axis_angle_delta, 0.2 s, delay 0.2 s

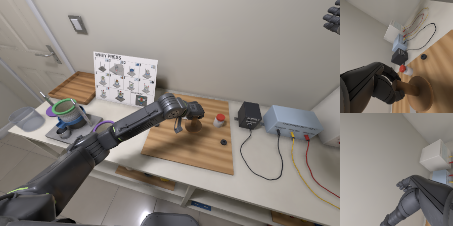R 518 -312 1444, 96 29 0, 28 -90 -33, 81, tips 13 -10 103, 18 89 104, 3 90 105, -11 90 102, -24 88 86. L 524 -89 1021, 37 -9 -93, -26 95 -19, 20, tips 13 -24 104, 20 -57 105, 6 -56 105, -8 -34 49, -18 -34 44. Base. Camera 132 3 1495, 66 4 -75, 5 -100 0

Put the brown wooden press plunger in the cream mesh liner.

right position: 0.0 0.0 0.0; rotation: -0.22 -0.54 -0.81 0.1
left position: 0.7 10.4 6.6; rotation: 0.01 0.00 1.00 11.1; gripper: 0.5; thumb: 0.1 -1.1 -0.3; index: -0.1 0.4 -0.1; middle: 0.0 0.5 -0.2; ring: 0.0 -0.1 -0.2; little: 0.0 -0.1 -0.2
base: 0.0 0.0 0.0
